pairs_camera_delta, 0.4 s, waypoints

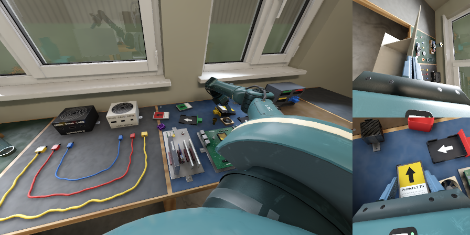R 330 -63 773, 62 62 49, 17 50 -85, 69. L -550 198 -211, -68 29 68, -2 -93 38, 2. Base. Head -42 38. Camera 463, 0 -79 -62

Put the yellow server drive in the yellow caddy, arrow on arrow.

R: position x=+3 y=-1 z=-1 rotation rx=+0.0 ry=+0.0 rz=+0.1 grip=-9 | L: position x=+0 y=+0 z=-1 rotation rx=+0.4 ry=+0.0 rz=+0.0 grip=-2
